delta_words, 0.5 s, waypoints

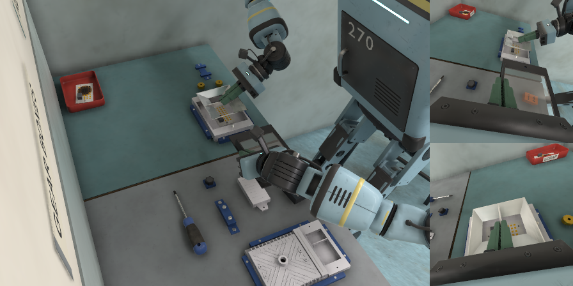R 48 803 952, -75 57 -33, -40 0 92, 2. L 95 756 682, -34 56 75, 91 1 41, 3. Base. Camera 873, 2 72 69, 100 -2 0

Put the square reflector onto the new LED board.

R right 1 down 8 near 1 tipaway 0 close 2 L up 1 tipaway 0 close 3 B500500500
